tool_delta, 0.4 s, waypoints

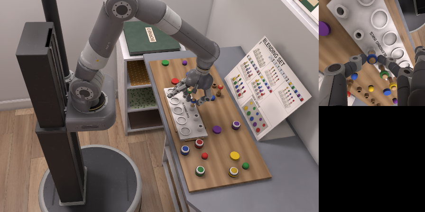R 226 1002 985, -4 100 2, -92 -4 40, 24, tips 0 -24 176, 30 107 171, 0 23 178, -30 100 175. Base. Camera 1098, 5 73 68, 100 -7 0

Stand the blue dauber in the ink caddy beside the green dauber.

R499500489500500500512t500493500i500510493m500506500r500514491 B500500500
